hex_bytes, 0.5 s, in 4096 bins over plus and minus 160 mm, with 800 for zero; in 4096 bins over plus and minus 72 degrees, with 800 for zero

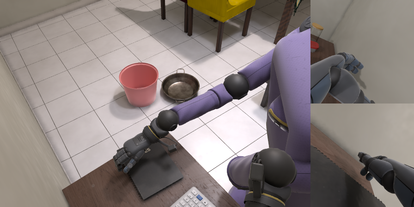R -141 793 460, -40 89 -23, -78 -46 -42, 0, tips 59 81 68, 26 78 102, 7 78 102. L 74 469 73, -87 22 -44, -47 -6 88, 83, tips 17 11 104, 26 -92 107, 7 -92 107. Camera 1608, -5 73 68, 100 6 0

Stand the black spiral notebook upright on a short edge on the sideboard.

7FA7A58AE8008067F2FFF8008008008008008008008008007FF801804800800800000800800800800800800800800800
